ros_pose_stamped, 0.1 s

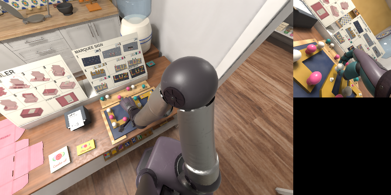R 230 447 79, 33 29 -90, 31 87 39, 18, tips 15 32 124, 23 64 125, 7 65 125, -10 41 57, -22 41 51. Base. Camera 2 185 718, 46 23 -86, 44 -90 0
pose: {position: {x: 0.2301, y: 0.4469, z: 0.0790}, orientation: {x: 0.188, y: 0.956, z: 0.177, w: 0.135}}
gripper: {position: 0.0177}
thumb: {thumb_x: 0.0149, thumb_y: 0.0317, thumb_z: 0.1243}
index: {index_x: 0.0235, index_y: 0.0639, index_z: 0.1250}
middle: {middle_x: 0.0067, middle_y: 0.0650, middle_z: 0.1251}
ring: {ring_x: -0.0102, ring_y: 0.0413, ring_z: 0.0567}
little: {little_x: -0.0216, little_y: 0.0412, little_z: 0.0514}
base: {forward: 0.0000, left: 0.0000, turn_left: 0.000}

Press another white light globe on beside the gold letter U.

pose: {position: {x: 0.2228, y: 0.4184, z: 0.0715}, orientation: {x: 0.188, y: 0.956, z: 0.179, w: 0.138}}
gripper: {position: 0.0031}
thumb: {thumb_x: 0.0180, thumb_y: 0.0576, thumb_z: 0.1143}
index: {index_x: 0.0215, index_y: 0.0499, index_z: 0.1210}
middle: {middle_x: 0.0061, middle_y: 0.0520, middle_z: 0.1193}
ring: {ring_x: -0.0101, ring_y: 0.0431, ring_z: 0.0558}
little: {little_x: -0.0215, little_y: 0.0419, little_z: 0.0506}
base: {forward: -0.0001, left: 0.0001, turn_left: 0.000}
